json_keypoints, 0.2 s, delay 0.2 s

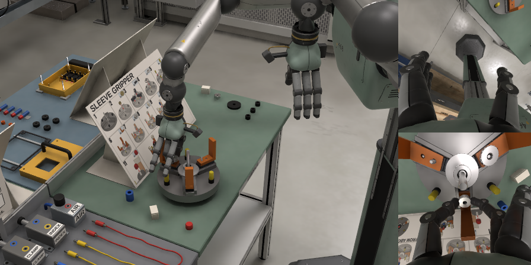R 598 -103 102, 2 4 -100, 57 82 4, 18, tips 0 -18 144, 23 96 135, 0 18 146, -23 96 135. L 311 130 440, 0 0 -100, 0 -100 0, 126, tips 0 76 145, 23 -74 147, 0 -74 147, -23 -74 147. Base. Camera 697 1176 1119, -11 -80 -59, -99 14 -1
{"right": {"points": [595.4, -107.9, 222.1, 586.8, -118.8, 101.3, 608.7, -87.5, 103.0], "thumb": [0.0, -18.5, 144.2], "index": [23.0, 95.8, 135.1], "middle": [0.0, 17.5, 145.7], "ring": [-23.0, 95.6, 135.2]}, "left": {"points": [311.4, 130.7, 559.5, 311.2, 57.4, 439.6, 311.1, 203.5, 439.4], "thumb": [0.0, 75.7, 144.9], "index": [23.0, -74.1, 146.5], "middle": [0.0, -74.1, 146.5], "ring": [-23.0, -74.1, 146.5]}, "base": [0.0, 0.0, 0.000]}

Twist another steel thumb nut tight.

{"right": {"points": [593.1, -106.2, 221.5, 585.3, -106.2, 101.2, 608.1, -101.0, 102.0], "thumb": [0.0, -7.5, 139.8], "index": [23.0, 86.8, 141.3], "middle": [0.0, -0.3, 138.8], "ring": [-23.0, 86.2, 141.3]}, "left": {"points": [311.2, 130.6, 559.2, 310.9, 57.4, 439.3, 310.7, 203.5, 439.1]}}
